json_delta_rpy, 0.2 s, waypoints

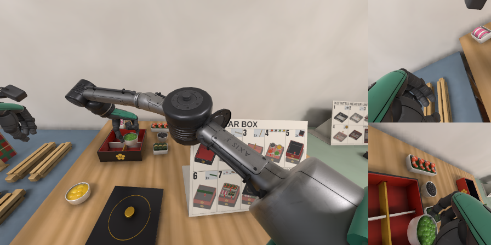R 623 -88 106, -24 -9 -97, 39 -92 -1, 34, tips 16 13 125, 16 80 126, 6 45 63, -10 42 56, -22 42 51. L 674 199 160, 9 -2 -100, -99 10 -9, 18, tips 15 -31 124, 21 -64 126, 4 -63 125, -12 -64 122, -27 -66 109. Base. Head -31 21. Camera 169 -47 437, 72 -48 -51, -50 -86 10

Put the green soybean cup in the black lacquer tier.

{"right": {"position": {"x": 1.0, "y": -2.9, "z": -15.4}, "rotation": {"roll": -1.1, "pitch": 0.1, "yaw": -0.5}, "grip": 0.19, "thumb": {"thumb_x": 0.5, "thumb_y": 12.4, "thumb_z": -1.2}, "index": {"index_x": 0.9, "index_y": -12.1, "index_z": -1.2}, "middle": {"middle_x": 0.0, "middle_y": 0.0, "middle_z": -0.1}, "ring": {"ring_x": -0.5, "ring_y": -0.5, "ring_z": 0.5}, "little": {"little_x": 0.6, "little_y": -0.9, "little_z": 0.7}}, "left": {"position": {"x": -0.1, "y": -0.2, "z": 0.1}, "index": {"index_x": 0.0, "index_y": -0.4, "index_z": -0.7}, "middle": {"middle_x": 0.0, "middle_y": -0.1, "middle_z": 0.0}, "ring": {"ring_x": 0.0, "ring_y": -0.1, "ring_z": 0.0}, "little": {"little_x": -0.3, "little_y": -0.4, "little_z": 0.0}}, "head": {"pan": 0.1, "tilt": 0.0}}
